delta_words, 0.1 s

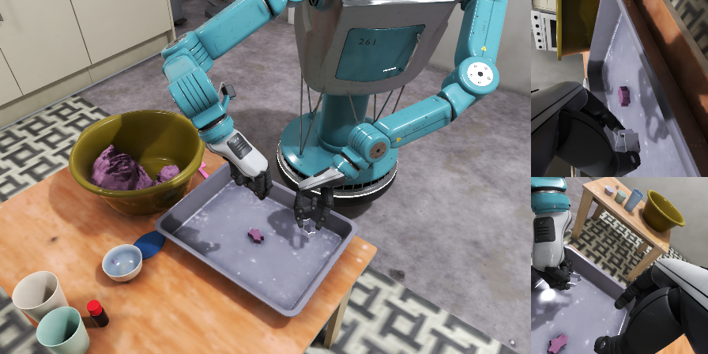R -30 569 557, 0 99 13, 78 8 -62, 26, tips 15 18 124, 15 75 125, 6 44 75. L 101 706 578, -10 79 -60, 98 -1 -18, 12, tips 15 -28 124, 15 -67 125, 6 -44 63. Camera 769, 0 70 72, 100 0 0

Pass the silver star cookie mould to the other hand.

R right 29 up 11 near 6 tipaway 2 tipright 8 open 1t500500500i499500500m500500499 L right 2 up 35 near 1 tipnear 3 cw 4 tipright 1 close 12t500490497i502510497m500500500
